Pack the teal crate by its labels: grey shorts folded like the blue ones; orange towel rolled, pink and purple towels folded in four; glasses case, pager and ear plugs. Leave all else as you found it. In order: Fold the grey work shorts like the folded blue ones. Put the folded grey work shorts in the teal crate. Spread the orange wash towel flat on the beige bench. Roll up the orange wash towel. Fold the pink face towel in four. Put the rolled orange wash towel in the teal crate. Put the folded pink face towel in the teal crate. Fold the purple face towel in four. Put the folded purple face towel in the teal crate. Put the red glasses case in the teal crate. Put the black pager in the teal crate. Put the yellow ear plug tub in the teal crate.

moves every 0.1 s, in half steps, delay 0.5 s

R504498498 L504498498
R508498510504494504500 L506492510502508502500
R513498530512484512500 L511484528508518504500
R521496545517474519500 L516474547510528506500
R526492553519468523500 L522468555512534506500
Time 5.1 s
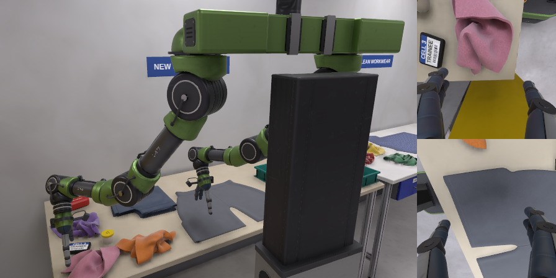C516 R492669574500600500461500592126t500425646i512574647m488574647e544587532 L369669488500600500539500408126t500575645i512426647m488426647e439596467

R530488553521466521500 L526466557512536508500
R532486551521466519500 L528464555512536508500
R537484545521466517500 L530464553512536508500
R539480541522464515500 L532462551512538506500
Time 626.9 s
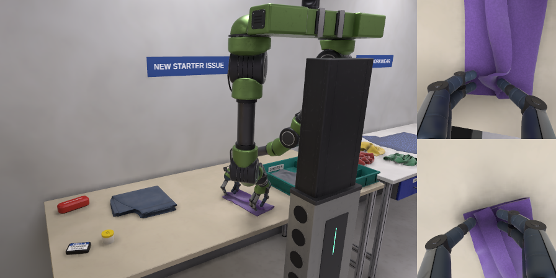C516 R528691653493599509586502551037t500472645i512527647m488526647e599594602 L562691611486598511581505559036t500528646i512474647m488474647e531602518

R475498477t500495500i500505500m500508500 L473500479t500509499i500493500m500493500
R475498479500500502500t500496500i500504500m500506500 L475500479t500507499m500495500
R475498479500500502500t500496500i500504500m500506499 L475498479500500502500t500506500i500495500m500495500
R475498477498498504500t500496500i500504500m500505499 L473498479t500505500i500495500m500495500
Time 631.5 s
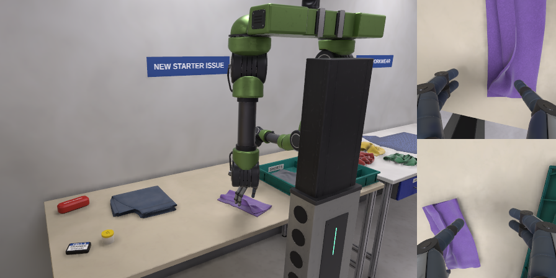C516 R555667672492599512576498565079t500451646i512547647m488547647e612597601 L546680608490599510575501567100t500559646i512442647m488442647e530601506

R500498498 L492530498
L492530498496500496500
L488522498
L484512497t500501500m500499500
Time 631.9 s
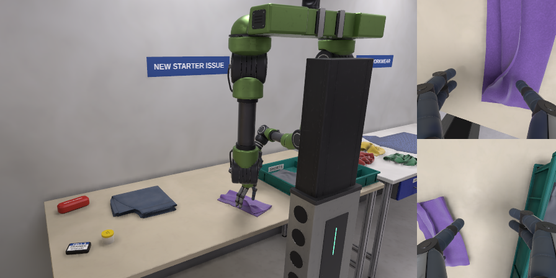C516 R564666677492599512576498565079t500451646i512547647m488547647e614597602 L547685611489599501570507571106t500562645i512439647m488439647e531602515

L482504495
L480500493i500499500
L480500493
L480500493m500499500
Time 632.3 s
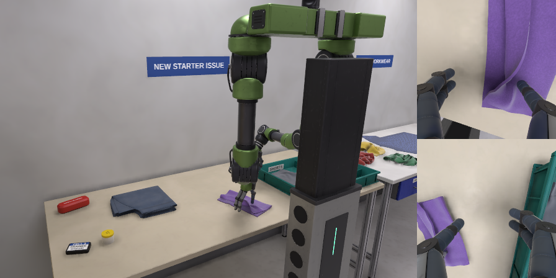C516 R564666677493599512576498565079t500451646i512547647m488547647e614597602 L545690611491600499570507571110t500564645i512437647m488437647e531602518

L480500495
L478500495t500501500i500499500
L476500501
L474500505t500501500m500499500
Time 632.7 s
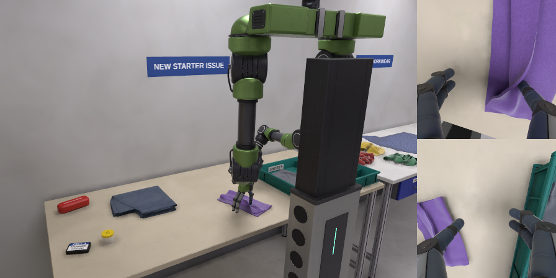C516 R564666677493599512576498565079t500451646i512547647m488547647e614597603 L542691610492600498570507571111t500565645i512436647m488436647e531602518

L474498509502500502500
L474498509t500501500i500499500m500499500
L472498511
L472500511502500500500t500501500i500499500m500499500
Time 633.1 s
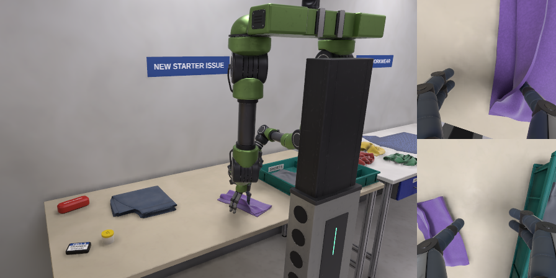C516 R564666677493599512576498565079t500451646i512547647m488547647e614597603 L538691610492600498570507571113t500566645i512435647m488436647e531602518

L472500511
L472500511502500502500t500501500i500499500m500499500
L472498513502500502500
L472498513
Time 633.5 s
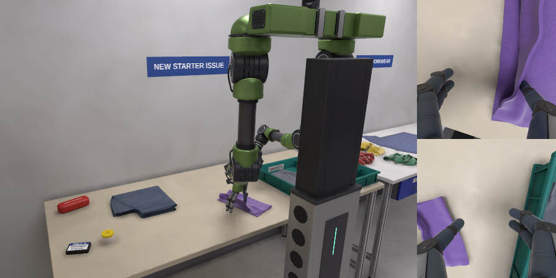C516 R564666677493599512576498565079t500451646i512547647m488547647e614597603 L534691612491600499570507571115t500567645i512434647m488435647e531602519

L480498509502500500500
hold
hold
hold
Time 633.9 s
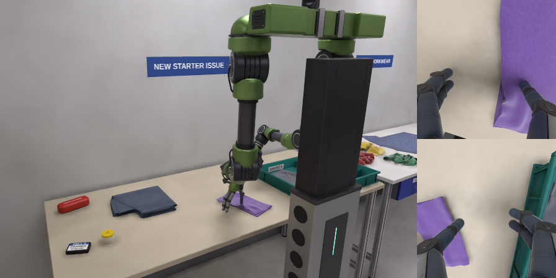C516 R564666677493599512576498565079t500451646i512547647m488547647e614597603 L529691614491600500570507571118t500568645i512433647m488433647e531602521

hold
L490500504
L482500507502500502500t500501500i500499500m500499500
L474498513
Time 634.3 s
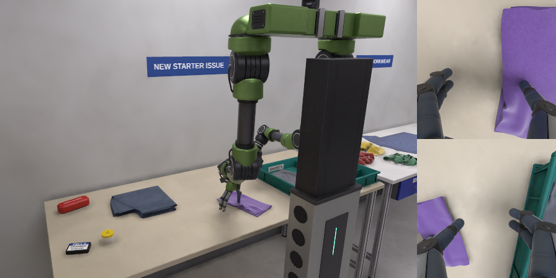C516 R564666677493599512576498565079t500451646i512547647m488547647e614597602 L527691615491600500570506571118t500568645i512433647m488433646e530602523

L469498515m500499500
L469498515502500502500
L470500513504500502500t500501500i500499500m500499500
L470500513
L469498515
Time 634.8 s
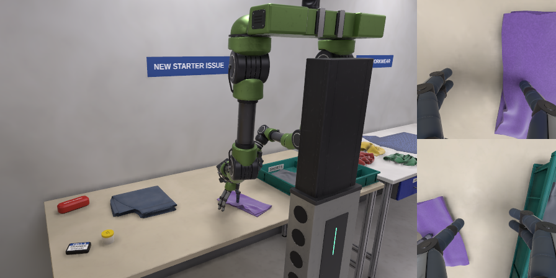C516 R564666677493599512576498565079t500451646i512547647m488547647e614597602 L524691616490600501570506571120t500569645i512432646m488432646e530602524

L469498515
L471498515502500502500m500499500
L472500513504500502500
L471498515t500501500i500499500
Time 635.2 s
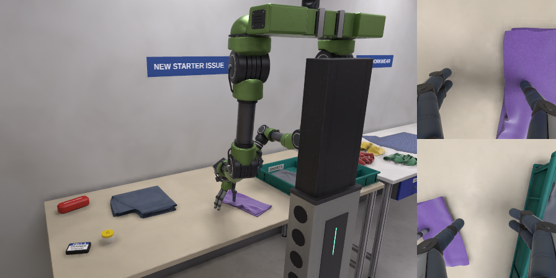C516 R564666677493599512576498565079t500451646i512547647m488547647e614597602 L519691619489599502570506571122t500570645i512431646m488431646e529602527

L472498513504500502500
L474498513
L474498513504500502500
L471498515t500501500i500499500m500499500
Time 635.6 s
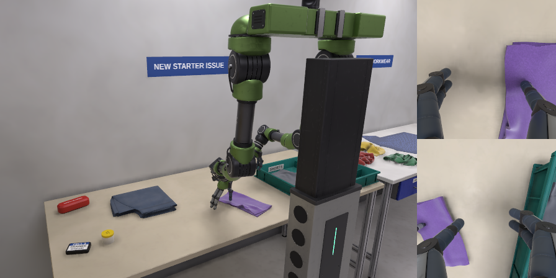C516 R564666677493599512576498565079t500451646i512547647m488547647e614597602 L515691622489599504570505571123t500570645i512431646m488430646e528601530

L471498515
L471500515502500502500
L471498515504500502500
L474498513m500499500
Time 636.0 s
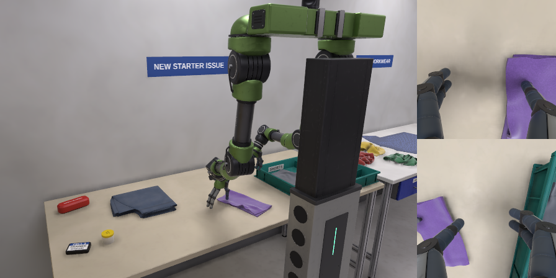C516 R564666677493599512576498565079t500451646i512547647m488547647e614597602 L511691624488599505570505572124t500571645i512430646m488430646e527601532

L480490507
L484482501502500502500t500501500i500499500
L486476498
L488472496502500502500t500501501
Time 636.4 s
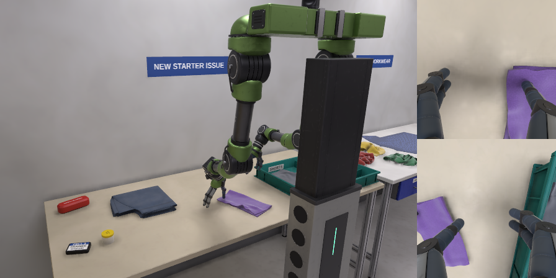C516 R564666677493599512576498565079t500451646i512547647m488547647e614597602 L506691627487599507570504572126t500572645i512429646m488429646e526601535

L488472494502500500500
L490470498502502500500t500501500i500499500m500499500
L502466510504512502500
L513458522502524502500
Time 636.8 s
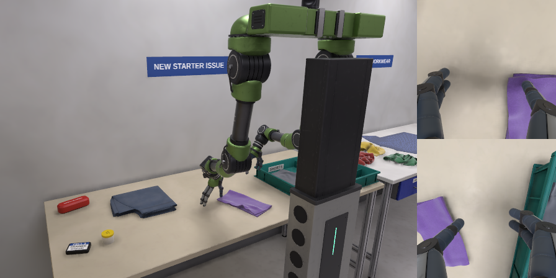C516 R564666677493599512576498565079t500451646i512547647m488547647e614597602 L502689628486599508570504572126t500573645i512428646m488428646e525600536

L523452533502534502500m500500501
L527450537502538502500
L531450539502538502500
L531450539502538502500t500501500i500499500m500499500
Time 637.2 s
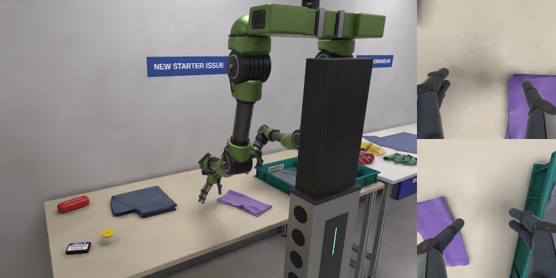C516 R564666677493599512576498565079t500451646i512547647m488547647e614597602 L501685628486599510571503570126t500574645i512427646m488427646e525601534

L531448539502538502500m500499500
L529452535502538502500
L521464525502528502500i500500501
L512480512
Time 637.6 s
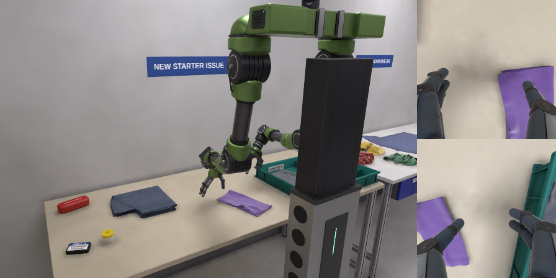C516 R564666677493599512576498565079t500451646i512547647m488547647e614597602 L505677634487598513583503555126t500574645i512427646m488427647e524600537

hold
Li500501500
hold
hold
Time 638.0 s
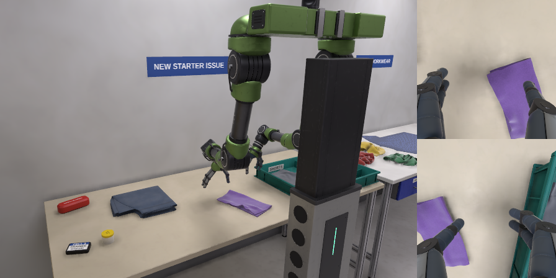C516 R564666677493599512576498565079t500451646i512547647m488547647e614597602 L509670640488598517592504539126t500575645i512425646m488425647e524599541

B502497500
B509487500
B519474501
B527464501
B529460501
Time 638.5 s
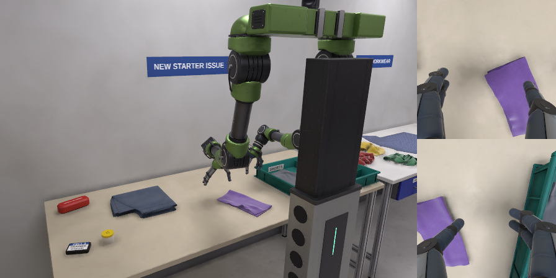C516 R564666677493599512576498565079t500451646i512547647m488547647e614597602 L510669641489598517594504535126t500575645i512426647m488425647e524599543

B527462501
B521471501
B512484500
hold
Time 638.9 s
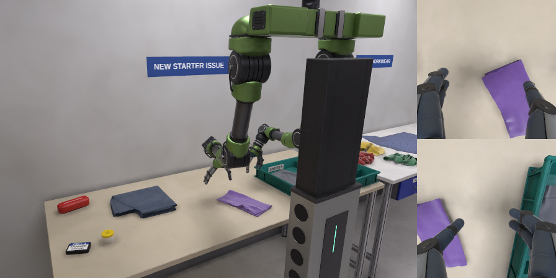C516 R566665681493599513576497565079t500451646i512547647m488547647e617597609 L511668645489598518593504535126t500575645i512426647m488425647e526598550

hold
hold
hold
hold
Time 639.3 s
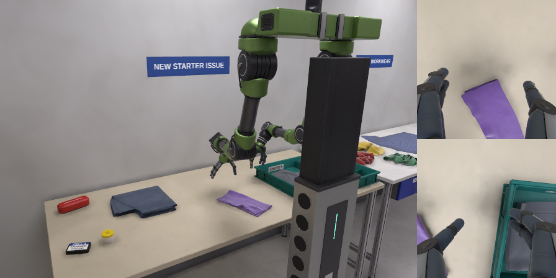C516 R575667703492599511576499565079t500451646i512547647m488547647e625597627 L521669667488598516593505536126t500575645i512426647m488425647e534598567

hold
hold
R502496494500500500500
hold
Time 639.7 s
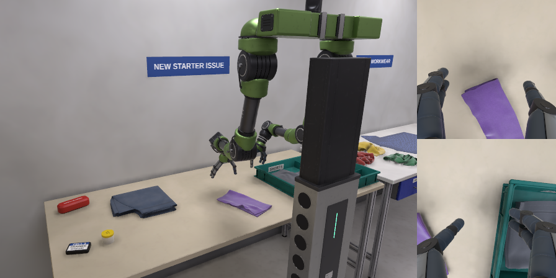C516 R574665700493599513576497565079t500451646i512547647m488547647e625597627 L520668664489598518593504536126t500575645i512426647m488425647e535599568

hold
hold
hold
R500500502
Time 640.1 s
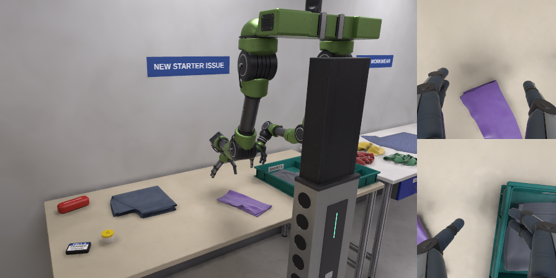C516 R575667703493599512576498565079t500451646i512547647m488547647e625597628 L521669667489598517593505535126t500575645i512426647m488425647e535598569

R502500500 L502500498500502500500t500495500i500504500m500505500
L502504488498514502500i500505500
L505510478496528504500t500495500i500505500m500508500
L505514474494538504500t500495500i500505500m500504500
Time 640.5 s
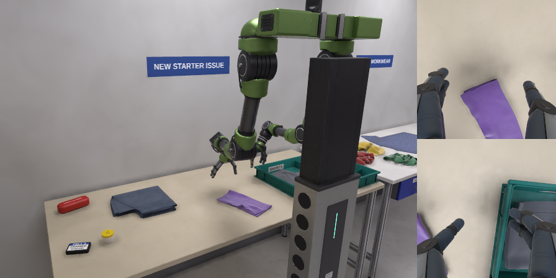C516 R575666702493599512576498565079t500451646i512547647m488547647e625597628 L520669666489598517593504535126t500575645i512426647m488425647e535598569

L505516472494544506500t500491500i500508500m500507500
R500498498 L505518472494546506500t500497501i500501500m500501500
L505518472494546506500t500491502i500506501m500506501
R500498498 L505518472492546506500t500494500i500506500m500505500
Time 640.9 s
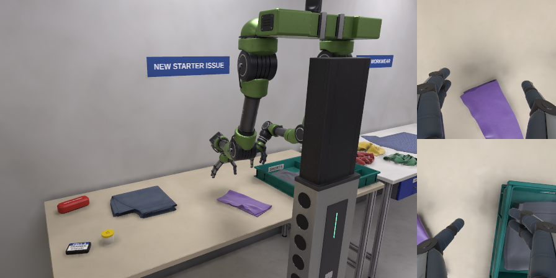C516 R575666702493599512576498565079t500451646i512547647m488547647e625597628 L521669666489598517594505534125t500571645i512430647m488430647e535599569

L505518472492546504500t500491499i500511499m500510499
L505518472490544500500t500492499i500510499m500509499
L505520476488540496500t500490499i500511499m500510499
L503522478486538492500t500497500i500503500m500502500
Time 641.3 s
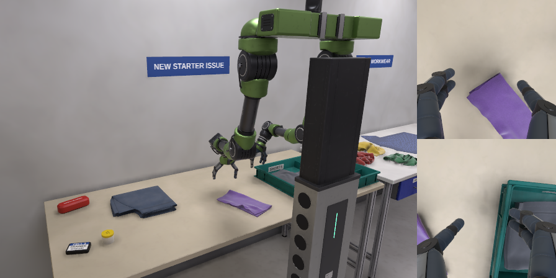C516 R575666702493599512576498565079t500451646i512547647m488547647e625597628 L521672662490598517599509508111t500564646i512436647m488436647e534598570

L503524478484538491500t500490500i500508500m500508500
L503522478484538489500t500495500m500505500
L503524478484538489500m500509500
L503524478484538489500t500495500i500505500m500505500
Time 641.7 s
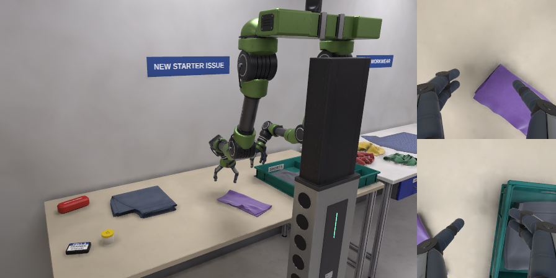C516 R575666702493599512576498565079t500451646i512547647m488547647e625597628 L522675657492599514598510482089t500553646i512448646m488447647e533597573

L505524478484536491500t500495500i500505500m500505500
L505522478484538491500t500495500i500505500m500505500
L505520480486536492500t500495500i500505500m500505500
L503514484490526494500t500498500i500502500m500502500
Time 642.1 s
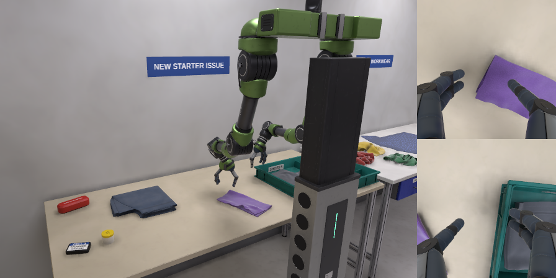C516 R575666702493599512576498565079t500451646i512547647m488547647e625597628 L523679654500600507592503461073t500545646i512456646m488454647e531594580

L502506490494514496500t500492499i500506500m500506500
Lt500499500i500501500m500502500
Lt500493499i500505499m500505499
Lt500502500i500499500m500499500
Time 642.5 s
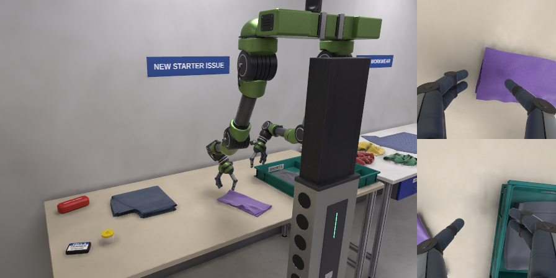C516 R575666702493599512576498565079t500451646i512547647m488547647e625597628 L523684651505600498582494443062t500540646i512461646m488461647e528589589

Lm500499500
R500498498
R500496498e498510502 Le502514494
Re500522500 Le504532486
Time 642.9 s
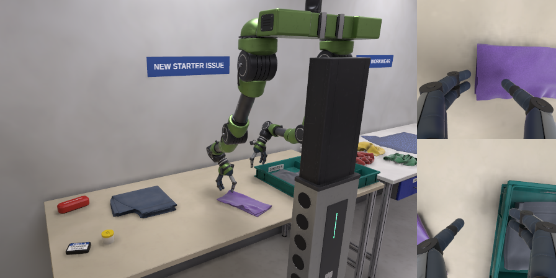C516 R575666702493599512576498565079t500451646i512547647m488547647e625597628 L524685649508600494577490436053t500535645i512465646m488465647e527587592

Re500532500 Le507546478
R500498498e500536500 Le507550478
R500500498e500534502 Le505544482
Re500526502
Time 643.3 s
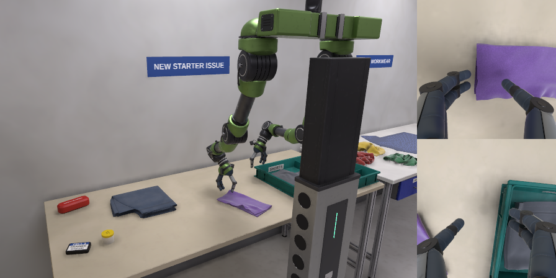C516 R575666702493599512576498565079t500451646i512547647m488547647e625597628 L524685649508600494576490436055t500536645i512465646m488465646e528588592

hold
hold
hold
hold
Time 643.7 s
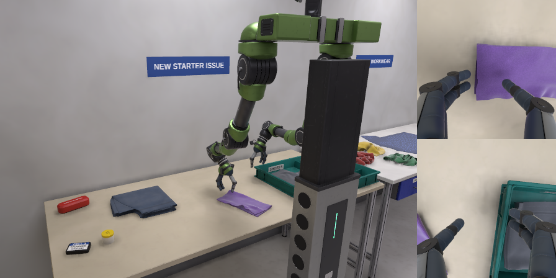C516 R575666702493599512576498565079t500451646i512547647m488547647e626603627 L524685649508600494577490436055t500536645i512465646m488464646e529596588

L500512496i500501500m500501500
L498524496i500500501m500500501
L498532494498500498500i500500501m500500501
L498534494t500499500i500501500m500501500
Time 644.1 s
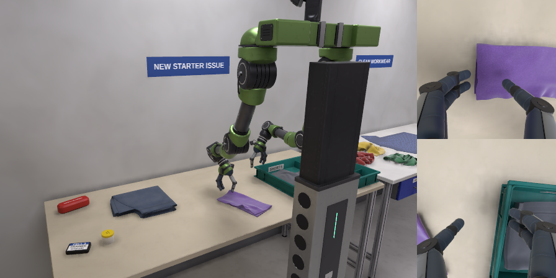C516 R575666702493599512576498565079t500451646i512547647m488547647e626605627 L524685649508600494577490436055t500536645i512465646m488464646e529598587

L498536496
L500536494t500496500i500505499m500505499
L502526494t500497500i500503500m500503500
L506514490t500491499i500507499m500507499
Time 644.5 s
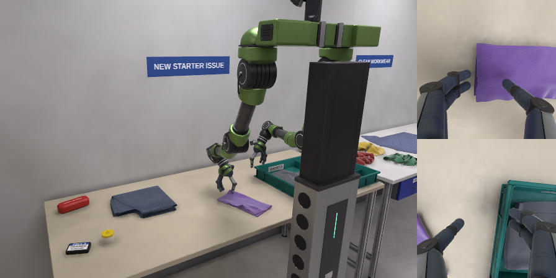C516 R575666702493599512576498565079t500451646i512547647m488547647e626605627 L524687649508599494576490436055t500536645i512465647m488465647e529597588

L508504490500500498500t500495500i500505500m500505500
L510504486498500498500t500496500
L510502488496500496500t500496501i500504501m500504501
L510502488496500496500t500496501i500504501m500504501
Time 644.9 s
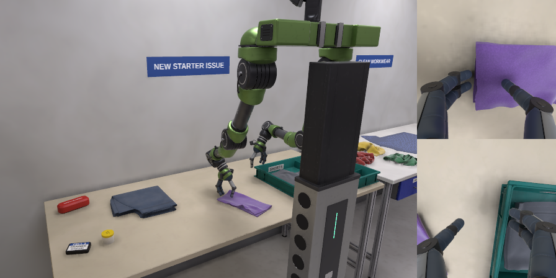C516 R575666702493599512576498565079t500451646i512547647m488547647e626605627 L523693649509599493576489437050t500534645i512467646m488467646e527594593

L510502486496500496500t500496500i500504500m500504500
L510504486496500496500t500495500i500505500m500505500
L510504486496500496500t500495500i500505500m500505500
L510502488t500495500
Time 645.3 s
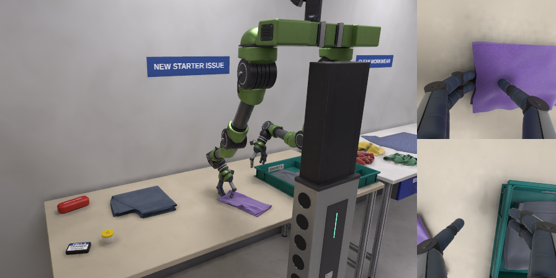C516 R575666702493599512576498565079t500451646i512547647m488547647e626605627 L524694648509599493576488437039t500528645i512472646m488472646e527594593

L508502488t500495500i500504500m500504500
L508502490i500504500m500504500
Li500504500m500504500
L504500492i500503500m500504500
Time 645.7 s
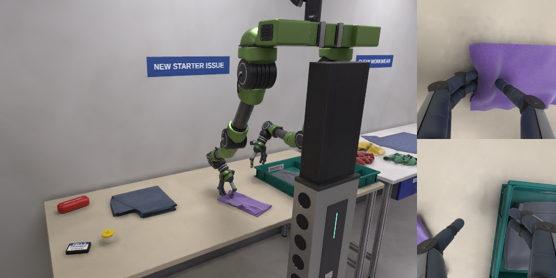C516 R575666702493599512576498565079t500451646i512547647m488547647e626605627 L525694647511599491576486437029t500523645i512477646m488476646e527594594

Lt500496498i500503499m500503499
L502500494t500488495i500509497m500508497
Lt500481492i500514495m500514495
Lt500483492i500513495m500513495
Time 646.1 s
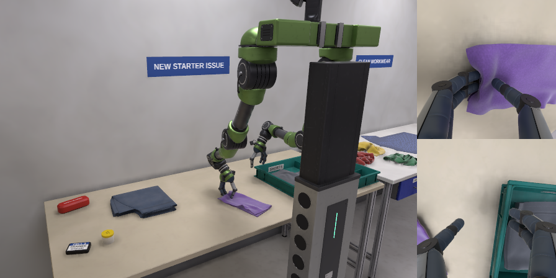C516 R575666702493599512576498565079t500451646i512547647m488547647e626605627 L527694646512599490576485437018t500517645i512482646m488481646e527594593

Lt500485494i500511496
Lt500486493m500511496
Li500511496
Lt500485493i500512496
